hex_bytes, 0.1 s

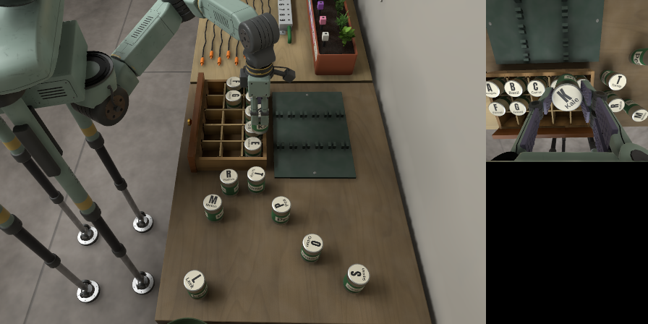R 21 764 705, 1 100 0, -5 0 -100, 46. Base. Camera 930, -3 82 58, 100 3 0

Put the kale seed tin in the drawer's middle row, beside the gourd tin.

6CC74F7FC7FE7E6A02A4C800800800
